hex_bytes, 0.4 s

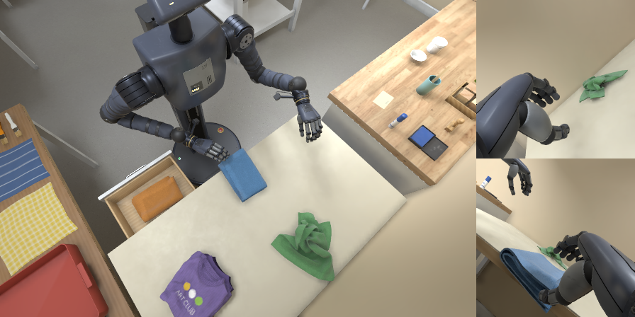R -60 987 428, 70 63 -35, 56 -78 -28, 70, tips 15 4 125, 21 89 125, 4 89 125, -12 90 121, -27 89 109. L 304 853 459, 15 77 -62, -19 64 75, 46, tips 15 -16 124, 21 -77 125, 4 -78 125, -12 -78 122, -28 -80 109. Base. Camera 1839, 2 92 38, 100 -2 0

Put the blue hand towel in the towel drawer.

98D7549D17C971D8AF463800800800800800800800800800800800800800800800800800800800800800859800800800800800800800800800800800800800800800800800800
